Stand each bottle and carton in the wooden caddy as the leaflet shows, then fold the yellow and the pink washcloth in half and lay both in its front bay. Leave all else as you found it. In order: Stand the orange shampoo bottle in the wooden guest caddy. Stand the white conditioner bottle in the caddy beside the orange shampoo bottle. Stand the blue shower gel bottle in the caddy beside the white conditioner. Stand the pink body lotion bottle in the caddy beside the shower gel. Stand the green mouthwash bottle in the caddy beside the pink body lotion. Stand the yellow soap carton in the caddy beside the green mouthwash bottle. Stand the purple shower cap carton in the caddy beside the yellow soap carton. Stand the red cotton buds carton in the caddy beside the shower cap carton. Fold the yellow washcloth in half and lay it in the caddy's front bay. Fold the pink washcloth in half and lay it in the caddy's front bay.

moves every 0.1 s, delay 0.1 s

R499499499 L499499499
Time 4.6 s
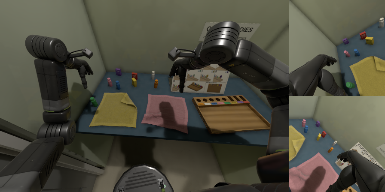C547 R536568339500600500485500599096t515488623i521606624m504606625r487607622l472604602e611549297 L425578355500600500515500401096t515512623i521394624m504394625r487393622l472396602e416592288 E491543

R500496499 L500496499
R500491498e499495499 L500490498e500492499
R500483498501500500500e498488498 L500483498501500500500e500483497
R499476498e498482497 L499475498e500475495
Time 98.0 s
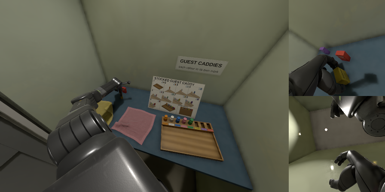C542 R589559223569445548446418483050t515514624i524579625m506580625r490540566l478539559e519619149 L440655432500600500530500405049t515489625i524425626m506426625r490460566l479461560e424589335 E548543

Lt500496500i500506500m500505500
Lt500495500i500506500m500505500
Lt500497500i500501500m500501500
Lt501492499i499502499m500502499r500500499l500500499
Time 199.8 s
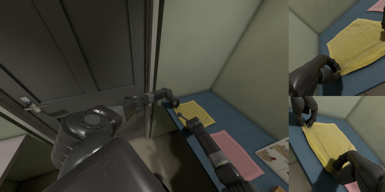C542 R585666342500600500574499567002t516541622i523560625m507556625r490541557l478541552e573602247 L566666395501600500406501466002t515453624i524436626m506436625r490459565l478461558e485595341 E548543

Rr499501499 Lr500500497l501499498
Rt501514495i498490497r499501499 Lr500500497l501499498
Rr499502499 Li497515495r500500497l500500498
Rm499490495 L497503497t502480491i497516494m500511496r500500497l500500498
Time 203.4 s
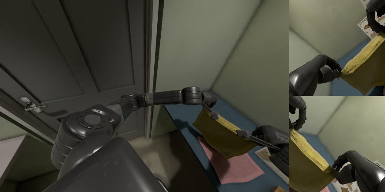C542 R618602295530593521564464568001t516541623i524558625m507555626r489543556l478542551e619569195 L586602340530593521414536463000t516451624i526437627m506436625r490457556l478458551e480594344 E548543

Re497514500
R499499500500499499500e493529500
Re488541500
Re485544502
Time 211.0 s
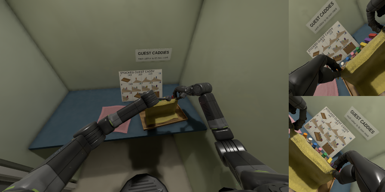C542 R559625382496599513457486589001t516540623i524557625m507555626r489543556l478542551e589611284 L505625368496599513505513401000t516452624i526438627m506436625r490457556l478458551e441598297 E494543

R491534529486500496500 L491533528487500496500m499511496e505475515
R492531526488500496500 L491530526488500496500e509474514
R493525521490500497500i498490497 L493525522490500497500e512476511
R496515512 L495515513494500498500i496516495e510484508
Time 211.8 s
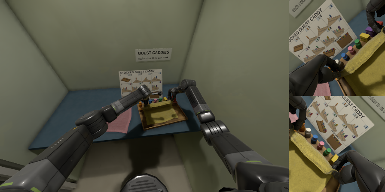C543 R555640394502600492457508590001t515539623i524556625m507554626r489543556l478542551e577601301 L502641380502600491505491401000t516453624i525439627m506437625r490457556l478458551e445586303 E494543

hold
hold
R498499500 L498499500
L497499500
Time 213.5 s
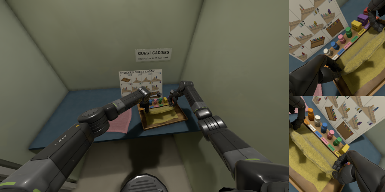C543 R559651383509592463458538582001t515539624i523556625m507554625r489543556l478542551e574597305 L505651368511592462505462408000t516453625i525439627m506438625r490457556l478458551e448583304 E494543

R504516485489499496500 L502517485489500497500e514499498
R504515486490500497500 L502516485490500497500e515502498
R503514487491500497500 L502514487491500497500m500510496
R501509490 L501509490
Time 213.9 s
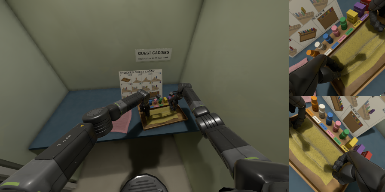C543 R560657378513587452459549577001t515538624i523556625m507554625r489543556l478542551e572596307 L506657363514587452504451413000t516453625i525439627m506438625r490457556l478458551e452583304 E494543

R500502495498500499500
R500499498 L499499498500500500500
hold
hold
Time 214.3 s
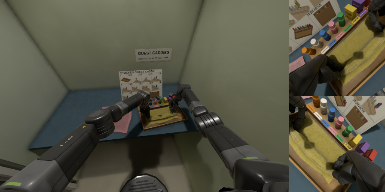C543 R561659377514585449459552575001t515538624i523556625m507554625r489543556l478542551e571595307 L506659362514585449504448415000t516453625i525439627m506438625r490457556l478458551e454584303 E494543

hold
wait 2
R499497498 L499498497
hold
hold
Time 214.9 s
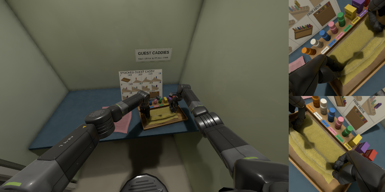C543 R561658377514585449459552575001t515538624i523556625m507554625r489543556l478542551e571595307 L506658361514585449504448415000t516453625i525439627m506438625r490457556l478458551e454584303 E494543

hold
Rt502519493i499491497m498490495 Li497515495
Rt501507498i500501500m499501499r500499502l500499501 Lt500493497i498505498m500501498r500501502l500501501
Rt500483501i501520502m500521501r500499503l501499503 Lt499522502i499485500m501484501r500502506l501501503
Rt500467501i500531501m501534500r500498508l501497506 Lt499541501i500474500m501475501l501503506
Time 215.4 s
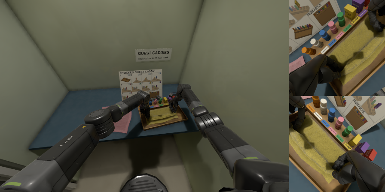C543 R561658376514585449459552575003t515538624i523558625m506556625r490542557l478541552e571595307 L506658361514585449504448415001t515454625i524438626m506436625r490458557l478459552e454584303 E494543

Rt499465501r500499505l501498507 Lt500539500i499476499m500477500l501502507
Rt500479500i500517499m500518499 Lt500526497i500484498m500486499r500500502
Rt500492499r500500502 Lt500511498i500492499m500491499r500500502
Ri500504499m499506499 Li500494499m500492499r500500502
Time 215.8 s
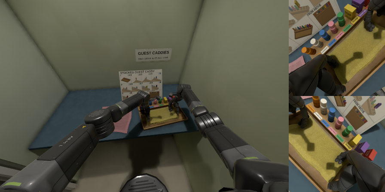C542 R561658377514585449460552575070t515503625i524589626m507588625r490541563l479539559e571595308 L506658361514585449504448415069t515496624i524411625m506412625r490459563l479461559e454584303 E494543

Rr500500502 Li500495500m500493500r500500502
Ri500502499m500504500 Lm500494500r500500502
Rm500504500 Lm500494501
Rr500499501
hold
R499497499 L499497500m500494500
R499494499m500504501 L499495500i500497499
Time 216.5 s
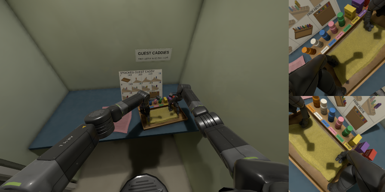C542 R561658377514585449460552575073t515503624i524591625m506591625r490540566l479539559e571595308 L506658362514585449504448415073t515498624i524409626m506410625r490460565l479461559e454584304 E494543

R499490500502500501500i500501501 L499490500502500501500
R499486501505500501500i500500501 L498487500505500501500
R497483501509500502500i500499500m500499500 L497483500509500502500i500501500
R493481500512500503500m500497500 L493481500512500503500i500503500m500503500
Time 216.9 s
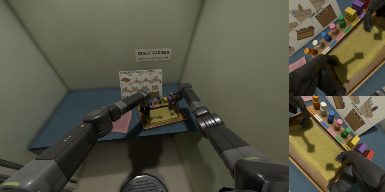C543 R561655377513586451459549577075t515503624i524592626m506594626r490540566l479539559e572596306 L506656362513586451504450413077t515498624i524406625m506405625r490460565l479461559e451583304 E494543

R479479498513500504500 L480480499513500504500i500503501m500505500
R463480497512500504500 L465480498512500503500e450492501
R449482495511500503500 L451482497510500503500e443491497
R442484495509501502500 L444484496509500502500e441491493
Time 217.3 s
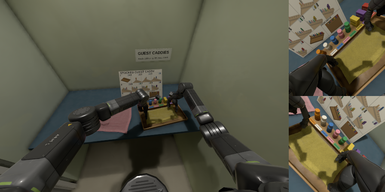C542 R554649378509593466457535583073t515503624i524591625m506592626r490540566l479539559e576603300 L499649363509593466506465407074t515498624i524409625m506408625r490460565l479461559e436582305 E494543

R439488495508501502500 L441488496508501502500e444494488
R439491496508500502500 L440491496508501502500e446495484
R440496497508500502500 L441496497507501502500e451496481
R440500497507500502500e474504502 L441500498506500502500e454496479
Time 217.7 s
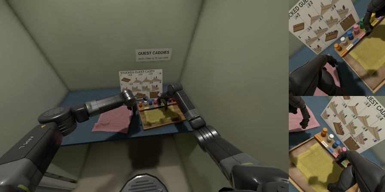C542 R529644377506597478457523587073t515503624i524591625m506592626r490540566l479539559e566609297 L476644362506597478506478403073t515498624i524410626m506409625r490460565l479461559e410578299 E494543

R440503498506500502500e476500504 L441503499506500502500e459497478
R440503499506500502500e473499505 L440504500506500502500e461497476
R440504499506500502500 L441504500506500502500e464497475
R440504499506500502500 L441504500506500501500e466496474
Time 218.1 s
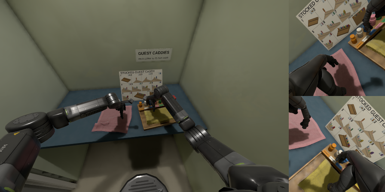C542 R509645377504599485457515589073t515503624i524591625m506592626r490540566l479539559e559609298 L456645363504599485507485401073t515498624i524410626m506409625r490460565l479461559e398578293 E494543

R440504499506500502500 L441504499506500501500
R441504499506500502500 L441505499505500502500
R441505498506500502500e468488506 L442505499505500502500
R444504498506500502500e474482511 L445504500506500502500
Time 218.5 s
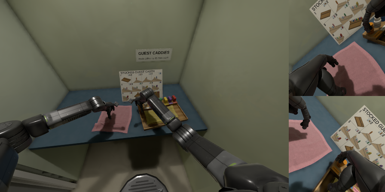C542 R486647378502600492456508590073t515503624i524591625m506592626r490540566l479539559e545608299 L433648363502600492507492401073t515498624i524410626m506409625r490460565l479461559e386576282 E494543

R453503499506501501500e480479514 L452503500505500501500
R463503499504501501500e482481511 L463502500504500501500
R479501499e489487507 L479501500
R492499500501500501500 L492499499
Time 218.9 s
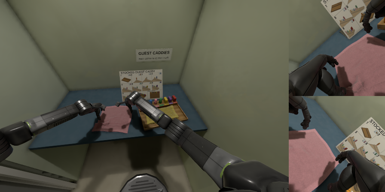C542 R468649378501600499457501590073t515503624i524591625m506592626r490540566l479539559e537601303 L415649364501600499507499400073t515498624i524410626m506409625r490460565l479461559e379575275 E494543

hold
R502499499 L502498499
hold
hold
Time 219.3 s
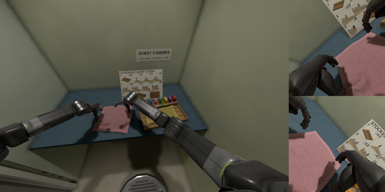C542 R465649378500600500457500590073t515503624i524591625m506592626r490540566l479539559e536600304 L412649364500600500507500400073t515498624i524410626m506409625r490460565l479461559e378575274 E494543

hold
R502499499 L503499500
hold
hold
hold
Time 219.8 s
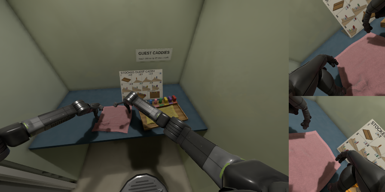C542 R466650378500600500457500590073t515503624i524591625m506592626r490540566l479539559e536600304 L413650364501600500507499400073t515498624i524410626m506409625r490460565l479461559e378575274 E494543

hold
B501503498
B506512489
L501499499 B513525477
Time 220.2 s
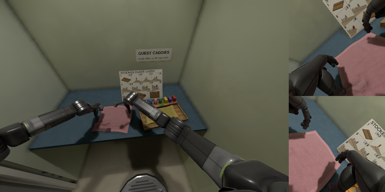C542 R465649378500600500457500590073t515503624i524591625m506592626r490540566l479539559e536600304 L412649364500600500507500400073t515498624i524410626m506409625r490460565l479461559e378575274 E494543

B520538465
B524546458
L495502501500500500500 B526549455
B526547457
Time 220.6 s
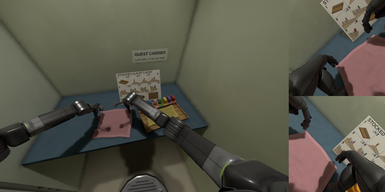C542 R465649378500600500457500590073t515503624i524591625m506592626r490540566l479539559e537600304 L412650364500600500507500400073t515498624i524410626m506409625r490460565l479461559e380575271 E494543

B522539463
B515528473
B507514486
hold
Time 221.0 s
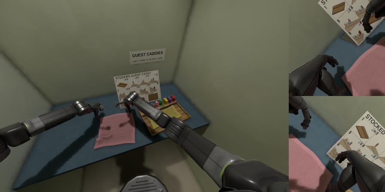C543 R467650377501600499457501590073t515503624i524591625m506592626r490540566l479539559e540600303 L414650363500600499507499400073t515498624i524410626m506409625r490460565l479461559e381575272 E494543

hold
hold
hold
hold
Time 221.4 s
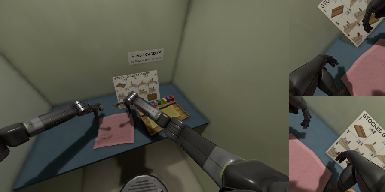C542 R465649378500600500457500590073t515503624i524591625m506592626r490540566l479539559e536601305 L412649364500600500507500400073t515498624i524410626m506409625r490460565l479461559e377575274 E494543

hold
hold
hold
hold
